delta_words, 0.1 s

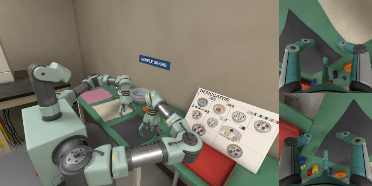R 80 564 613, 0 100 0, -65 0 76, 66, tips 0 -41 146, 36 20 147, -36 20 147. L -79 560 818, 0 100 0, -42 0 91, 66, tips 0 41 147, 35 -20 147, -35 -20 147. Base. Camera 616, 1 44 90, 100 -3 0

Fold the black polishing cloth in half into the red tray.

R left 1 down 10 away 4 tipaway 0 open 1t500499501i500500500m500500500 L left 3 down 13 near 5 ccw 10 open 1t500499499i500499500m500499500 B500500500
